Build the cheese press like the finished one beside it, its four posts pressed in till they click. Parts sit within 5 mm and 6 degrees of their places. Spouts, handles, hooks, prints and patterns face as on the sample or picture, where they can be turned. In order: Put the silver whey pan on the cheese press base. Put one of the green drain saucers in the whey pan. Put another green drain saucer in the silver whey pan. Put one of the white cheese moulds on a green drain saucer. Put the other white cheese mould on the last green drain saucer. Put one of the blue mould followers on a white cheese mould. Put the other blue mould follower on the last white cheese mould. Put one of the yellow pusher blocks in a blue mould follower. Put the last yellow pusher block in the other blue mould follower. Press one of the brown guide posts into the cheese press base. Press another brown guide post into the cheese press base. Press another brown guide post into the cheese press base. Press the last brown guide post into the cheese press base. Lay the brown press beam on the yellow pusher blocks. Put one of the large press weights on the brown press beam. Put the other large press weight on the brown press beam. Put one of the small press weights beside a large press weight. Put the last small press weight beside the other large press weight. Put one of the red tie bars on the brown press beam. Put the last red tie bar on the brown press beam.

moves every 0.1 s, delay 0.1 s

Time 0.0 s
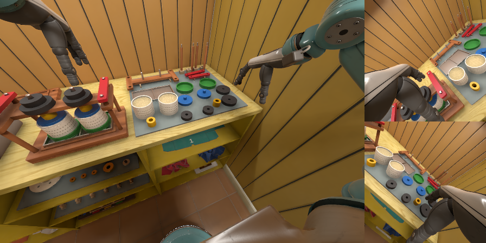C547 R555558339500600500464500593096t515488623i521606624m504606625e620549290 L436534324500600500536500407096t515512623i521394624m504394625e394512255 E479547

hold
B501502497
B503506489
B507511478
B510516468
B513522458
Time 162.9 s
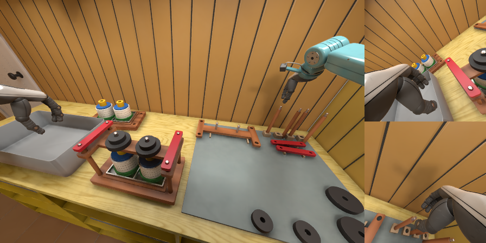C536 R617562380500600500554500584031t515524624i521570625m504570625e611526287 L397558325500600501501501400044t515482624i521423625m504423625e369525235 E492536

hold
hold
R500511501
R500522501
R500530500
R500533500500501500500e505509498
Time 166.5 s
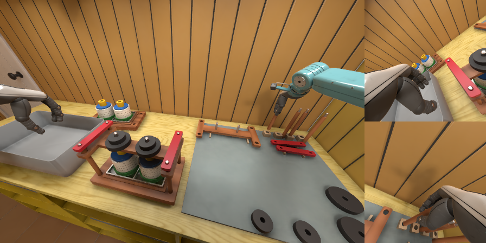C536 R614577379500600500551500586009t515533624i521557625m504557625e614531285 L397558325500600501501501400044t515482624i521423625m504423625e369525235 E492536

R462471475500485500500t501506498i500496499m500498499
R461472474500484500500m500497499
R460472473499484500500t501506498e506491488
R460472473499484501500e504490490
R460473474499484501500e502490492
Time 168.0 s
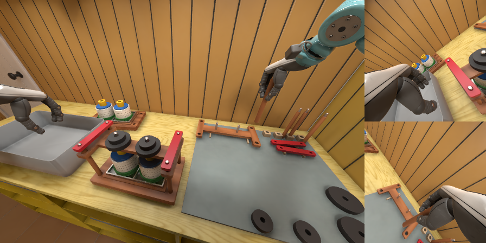C536 R573545351500600500495500600008t516533624i522556625m504557625e619522275 L397557325500600501501501400044t515482624i521423625m504423625e369525235 E492536

B504508504
R500500501 B509520511
B515533519
B520543526
B522550530
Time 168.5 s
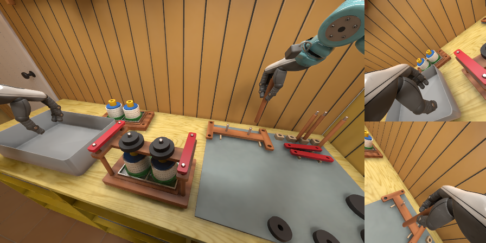C536 R573546351500600500495500600008t516533624i522556625m504557625e622522273 L397557325499600501501501400044t515482624i521423625m504423625e371525236 E492536

B523552531
B522549529
B519542525
B515532519
B509519512
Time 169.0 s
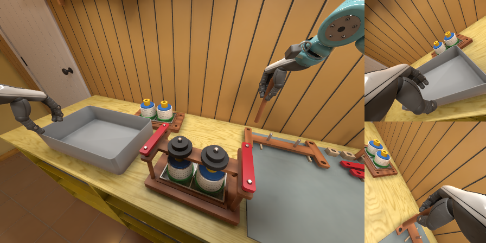C536 R573545351500600499495501600008t516533624i522556625m504557625e622521273 L397558325500600500501500400044t515482624i521423625m504423625e372525236 E492536

B504508505
B505508506
Rt500506499i499495498m501497499 B513519512
B522532521
B528542527
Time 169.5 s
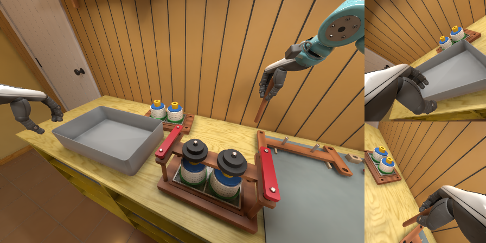C536 R572546351499600500495500600008t515533624i521556625m504556625e621522273 L396557325499600501501501400044t515482624i521423625m504423625e370525236 E492536

B531547530
B532548530
B530545529
B525538525
B519528519
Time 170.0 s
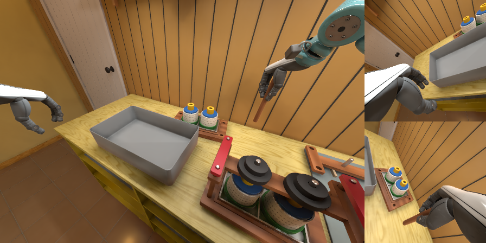C536 R573545351500600499495501600008t515533625i521556625m504556625e623521272 L397558325500600500501500400044t515482624i521423625m504423625e372525235 E492536

B511516511
B505507505
B507508506
B517518513
Ri500497499 B527529521
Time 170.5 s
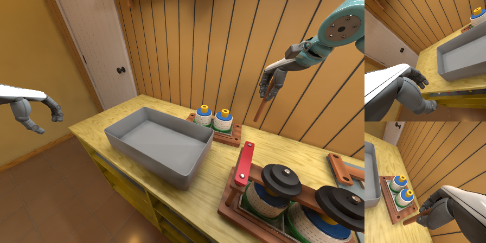C536 R573545351499600500495500600008t515533625i521556625m504556625e619522274 L396557326499600501501501400044t515482624i521423625m504423625e369525236 E492536

B535538527
B538542530
Rt500506498m500498499 B538543531
Rt500504498i499498499 B535539528
B529532523
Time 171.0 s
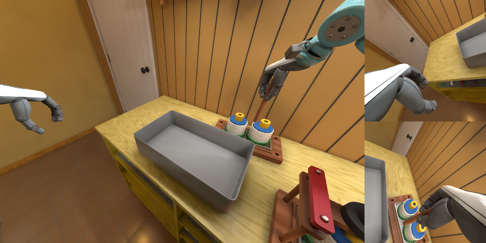C536 R573545351500600499495501600008t515533624i521556625m504557625e623522271 L397557325500600501501501400044t515482624i521423625m504423625e372525235 E492536

Rt500505499 B521522517
B510511509
hold
hold
hold
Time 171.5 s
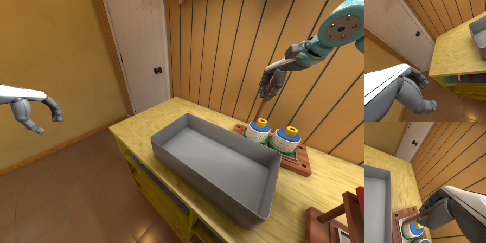C536 R573545351500600499495501600009t515533624i521557625m504557625e619521275 L397557325500600501501501400044t515482624i521423625m504423625e369525236 E492536

hold
hold
hold
R501500502
R502500512500503500500
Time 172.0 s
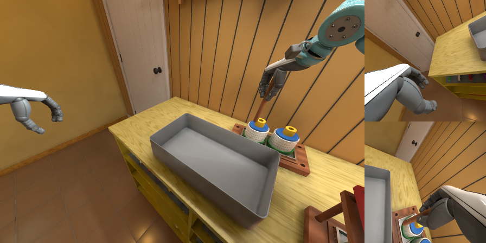C536 R573545351500600500495500600009t515533624i521557625m504557625e619522275 L397557325500600501501501400044t515482624i521423625m504423625e369525235 E492536

R504501523500507500500
R507505536500511500500
R510510546500513500500
R510518548500513500500
R510526546500513500500e475501525
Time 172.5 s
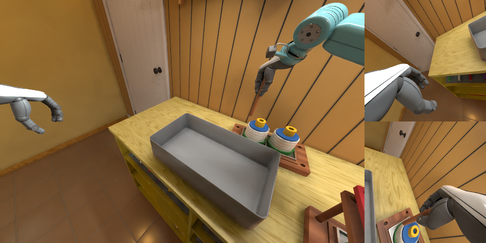C536 R576548368499600499512501599009t515533624i521557625m504557625e612520283 L397557325500600501501501400044t515482624i521423625m504423625e369525235 E492536

R508534541501512500500t500506498i500496499
R507539535501510500500t500507498
R506544529501509500500m500497499
R506544525501507500500
R504536518501505500500
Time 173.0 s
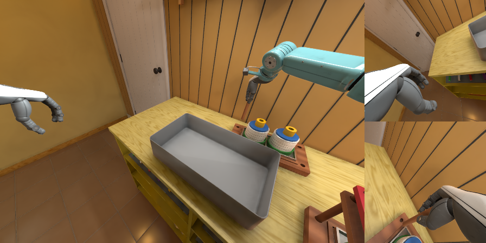C536 R580568387499600498531502595008t515533624i521556625m504557625e600525295 L397558326500600500501500400044t515482624i521423625m504423625e369525235 E492536

R503525512501504500500
R502516508
R501512506500501500500t500504499i500498499m500498499
hold
hold
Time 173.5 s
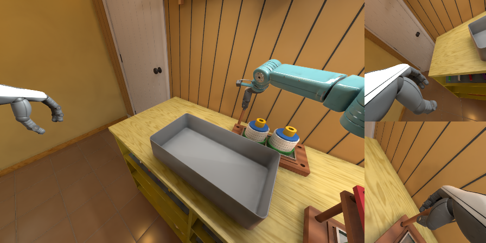C536 R581580392498600499535502594008t515533624i521557625m504557625e596531300 L397558326500600501501501400044t515482624i521423625m504423625e369525235 E492536

hold
R500500500
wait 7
R501500499
hold
hold
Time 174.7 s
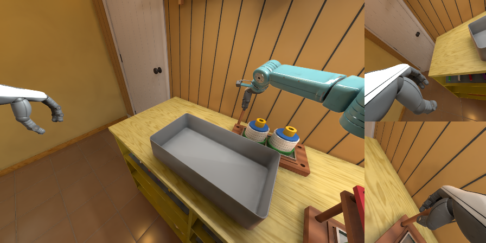C536 R581580392498600499535502594009t515533624i521557625m504557625e596532300 L397558326500600501501501400044t515482624i521423625m504423625e369525235 E492536

hold
R501502501
R502505501
R502506501
R502506501
R501508500e500499500
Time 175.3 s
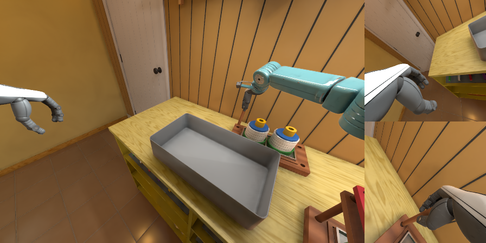C536 R582581393498600499535502594009t515533624i521557625m504557625e596532300 L397558326500600501501501400044t515482624i521423625m504423625e369525235 E492536

R500510500
R500510500
R500511500
R500512500
R500511500
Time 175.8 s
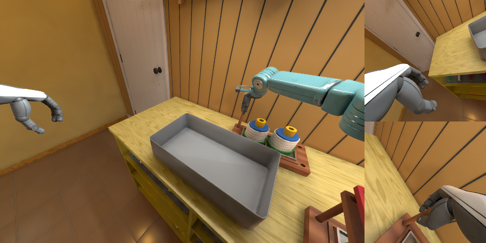C536 R582586393498600499535502594009t515533624i521557625m504557625e596533300 L397557325500600501501501400044t515482624i521423625m504423625e369525235 E492536

hold
R500502500
hold
hold
R497506500
R495511499
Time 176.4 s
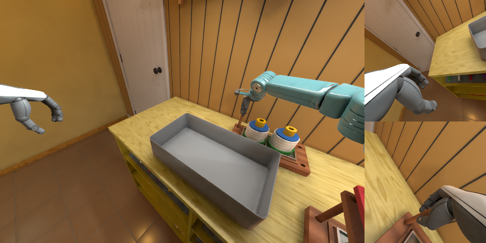C536 R582589393498600499535502594009t515533624i521557625m504557625e596535300 L397557325500600501501501400044t515482624i521423625m504423625e369525235 E492536

R496513499
R499515499t501505499
R501515500t501506499i500497500m500497499
R501516500
R501519500t500507498
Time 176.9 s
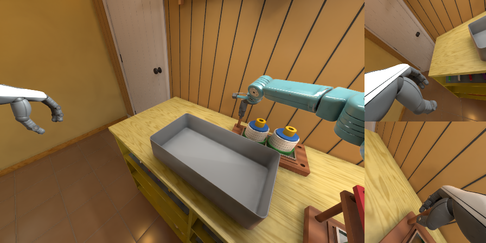C536 R581593393498600500535501594008t516533624i521555625m504556625e596537301 L397558326500600501501501400044t515482624i521423625m504423625e369525236 E492536

R501521499m501499500
R501522498
hold
hold
R501514499
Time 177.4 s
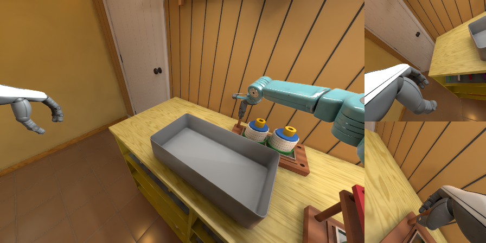C536 R581594394498600500535501594007t516533624i521554625m504556625e596538302 L397558326500600501501501400044t515482624i521423625m504423625e369525236 E492536

R501507499
R500501499
R500496499
R500493500
R500491500
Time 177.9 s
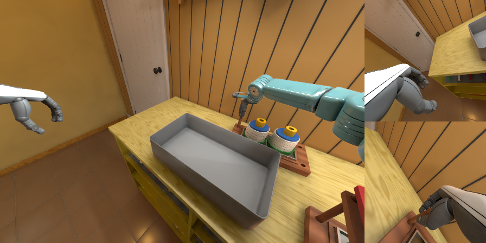C536 R581593392498600498535503594008t516534624i521555625m504558625e595537301 L397557325500600500501500400044t515482624i521423625m504423625e369525235 E492536

R500492500i499496498m500496498
hold
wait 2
Rt499504499i500498499m500497498
Rt500501500i500499500m500499500
R500499500t500499500i500501500m500501500
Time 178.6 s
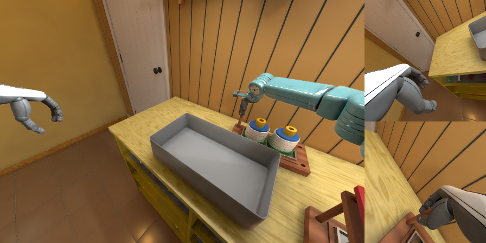C536 R581591393498600499535502594008t516534624i521555625m504558626e596536300 L397557325500600501501501400044t515482624i521423625m504423625e369525235 E492536

R500498499t500499500i500501500m500502500
R500492499t500499500i500502500m500502500
R501482500t500498500i500503500m500503500e499489498
R500471500t500494500i500508500m500507500
R499463500t500492500i500510500m500508500
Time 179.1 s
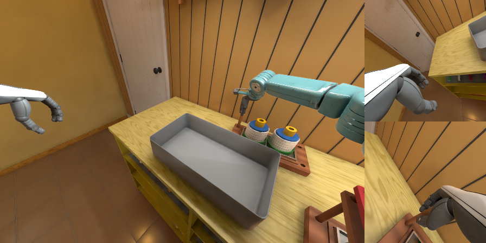C536 R581587393498600499535501594013t516532624i521558625m504561626e596534300 L397557325500600501501501400044t515482624i521423625m504423625e369525235 E492536

R499456498t499495500
R499453495500499500500m500502499
R496460481500495500500
R494471465500491499500e529483476
R493481455500488499500
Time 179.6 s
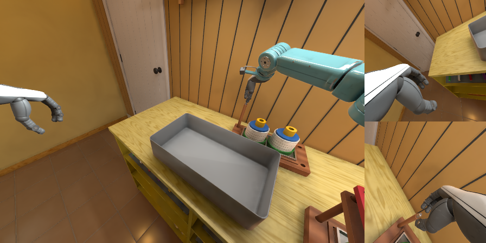C536 R580565389498600499532501595028t515525624i521568625m504568625e597525297 L397558325500600500501500400044t515482624i521423625m504423625e369525235 E492536

R491489451500487500500
R491501451500487500500
R492512452500487500500
R492520454499487500500
R492523458499488500500e522514475
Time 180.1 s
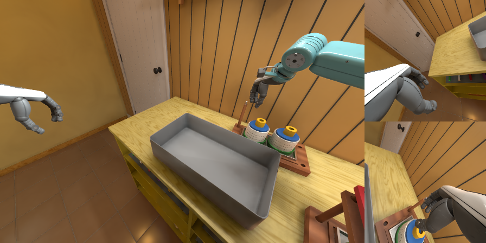C536 R576561365500600501510499599028t515525624i521568625m504568625e616525281 L397557325500600501501501400044t515482624i521423625m504423625e369525235 E492536

R494521467499491500500e516511480
R496515478499494500500
R498509488
hold
hold
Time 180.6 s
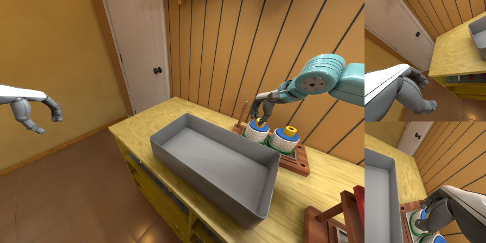C536 R573570350501600500496500600028t515525624i521568625m504568625e624531272 L397557325500600501501501400044t515482624i521423625m504423625e369525235 E492536

hold
B497497499
B490490495
B480480490
B471471486
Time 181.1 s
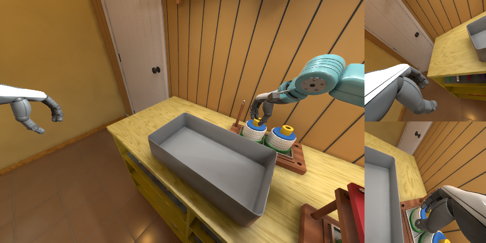C536 R573570349501600500496500600028t515525624i521568625m504568625e623531273 L397558325500600500501500400044t515482624i521423625m504423625e368525235 E492536

B464464483
B459460481
R500500500 B457459480
B459460480
B464465482
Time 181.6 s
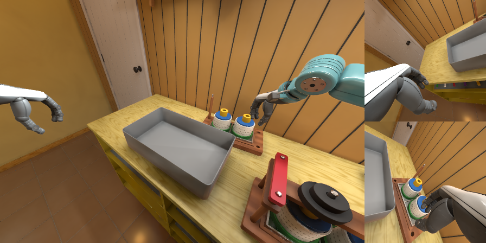C536 R573570349501600500496500600028t515525624i521568625m504568625e620531275 L397557325500600500501500400044t515482624i521423625m504423625e366525236 E492536

B471472486
B480480490
B490490495
R499500501500500500500 B495494497
B492489495
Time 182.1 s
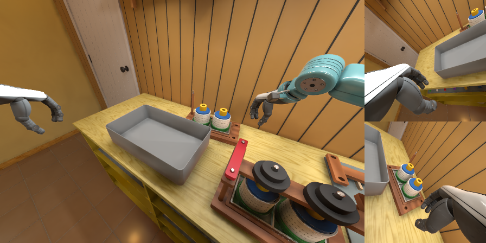C536 R573570350500600500496500600028t515525624i521568625m504568625e623531272 L397557325499600501501501400044t515482624i521423625m504423625e368525236 E492536

R500500500 B483478491
B474468486
B467460482
B463455480
B463454480
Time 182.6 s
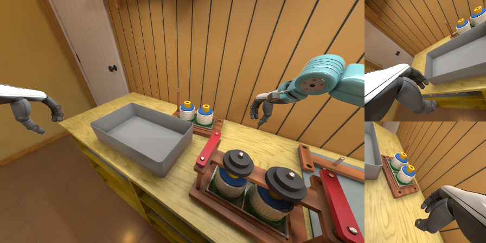C536 R573570349500600500496500600028t515525624i521568625m504568625e621531274 L397558325500600500501500400044t515482624i521423625m504423625e366525236 E492536

B465456481
B469461483
B475469487
B483479491
B492490495
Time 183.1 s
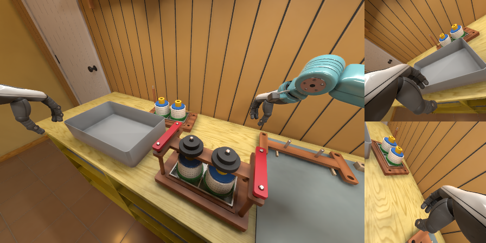C536 R573570350500600500496500600028t515525624i521568625m504568625e622531273 L397557325499600501501501400044t515482624i521423625m504423625e367525236 E492536

B496494497
B493488495
B485475490
B477463484
B472454481
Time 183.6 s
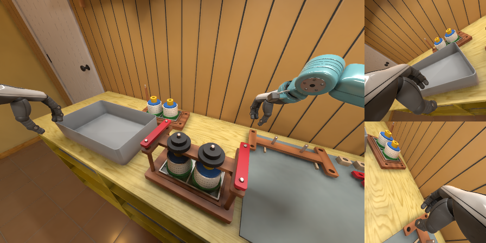C536 R573570349501600500496500600028t515525624i521568625m504568625e622531273 L397558325500600500501500400044t515482624i521423625m504423625e367525235 E492536

B470450479
B469450479
B471453480
B475459483
B481468487
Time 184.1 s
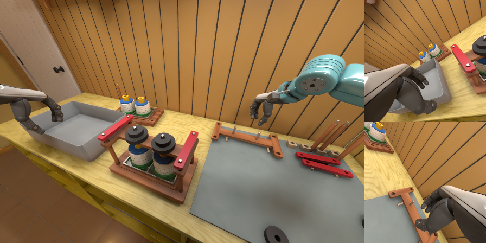C536 R573570350500600500496500600028t515525624i521568625m504568625e620531274 L397557325499600501501501400044t515482624i521423625m504423625e366525236 E492536

B487479491
B495491496
hold
hold
hold
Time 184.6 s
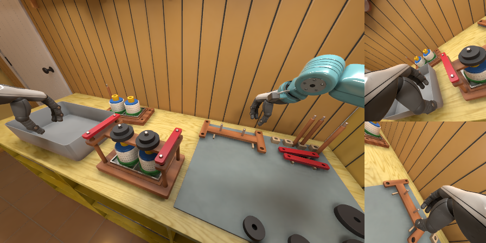C536 R573570349500600500496500600028t515525624i521568625m504568625e624531272 L397558325500600500501500400044t515482624i521423625m504423625e369525235 E492536

hold
hold
hold
R511499502t500498500i500502500m500502500
R525497503
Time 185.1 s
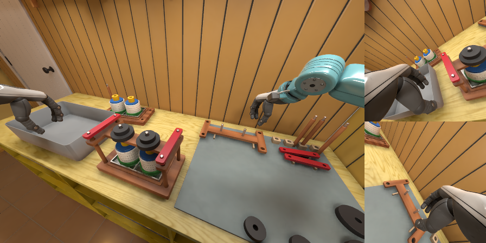C536 R573570350500600500496500600028t515525624i521568625m504568625e624531272 L397558325500600501501501400044t515482624i521423625m504423625e369525235 E492536

R540495505500501500500t500499500
R548494507
R553494507500501500500
R554494507500501500500
R554493507500501500500
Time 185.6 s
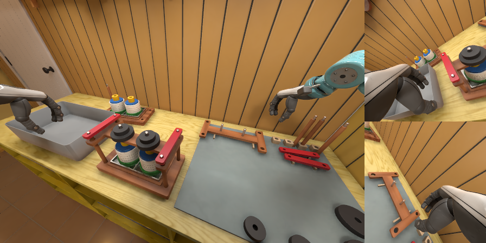C536 R597567353500600500497500600031t515524624i521570625m504570625e628535265 L397557325500600501501501400044t515482624i521423625m504423625e369525235 E492536

R554493508500501500500
R554493508500502500500
R553494507e498496502
R552494507e496493504
R550493507501501499500
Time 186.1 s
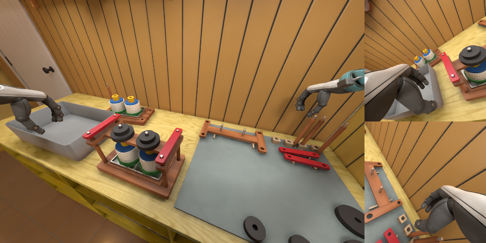C536 R625564357499600500499500600031t515524624i521570625m504570625e629536264 L397558326500600501501501400044t515482624i521423625m504423625e369525235 E492536

R540495506
R528497504500501499500
R514498502
hold
hold
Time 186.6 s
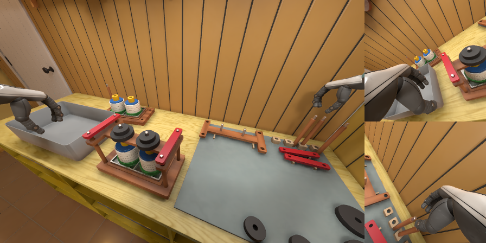C536 R641561359500600500500500600031t515524624i521570625m504570625e626533268 L397557325500600501501501400044t515482624i521423625m504423625e369525235 E492536

R500500500
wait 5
R500500501
hold
hold
hold
R499511500
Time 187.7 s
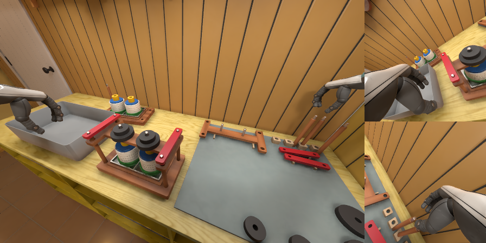C536 R641561359500600500501500600031t515524624i521570625m504570625e626533268 L397557325500600501501501400044t515482624i521423625m504423625e369525235 E492536

R499523500
R500531499
R500533500
R500534500
R500533500
